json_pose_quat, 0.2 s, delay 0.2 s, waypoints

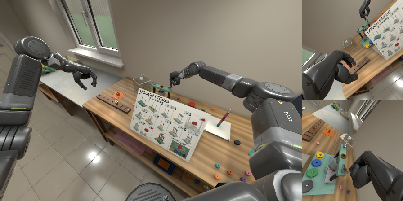R 638 -330 222, 16 7 -98, 90 40 17, 0, tips 21 44 80, 17 48 124, 6 43 74, -10 40 66, -22 38 60. L 587 175 338, 0 0 -100, -58 82 0, 27, tips 15 -26 125, 24 -68 125, 6 -68 125, -10 -40 66, -21 -39 59. Base. Head -15 42. Camera 77 -23 638, 71 -19 -68, -26 -97 0
{"right": {"position": [0.638, -0.330, 0.222], "rotation": [0.049, 0.541, 0.836, 0.073], "gripper": 0.000, "thumb": [0.021, 0.044, 0.080], "index": [0.017, 0.048, 0.124], "middle": [0.006, 0.043, 0.074], "ring": [-0.010, 0.040, 0.066], "little": [-0.022, 0.038, 0.060]}, "left": {"position": [0.587, 0.175, 0.338], "rotation": [0.000, -0.302, 0.953, -0.001], "gripper": 0.027, "thumb": [0.015, -0.026, 0.125], "index": [0.024, -0.068, 0.125], "middle": [0.006, -0.068, 0.125], "ring": [-0.010, -0.040, 0.066], "little": [-0.021, -0.039, 0.059]}, "base": [0.000, 0.000, 0.000], "head": [-0.261, 0.734]}

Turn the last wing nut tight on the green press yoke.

{"right": {"position": [0.633, -0.332, 0.216], "rotation": [0.047, 0.545, 0.835, 0.064], "index": [0.017, 0.047, 0.125], "middle": [0.006, 0.044, 0.074]}, "left": {"position": [0.587, 0.175, 0.339], "rotation": [-0.001, -0.305, 0.952, 0.000], "gripper": 0.028, "index": [0.024, -0.067, 0.125], "middle": [0.007, -0.069, 0.126], "little": [-0.022, -0.039, 0.059]}, "base": [0.000, 0.000, 0.001]}
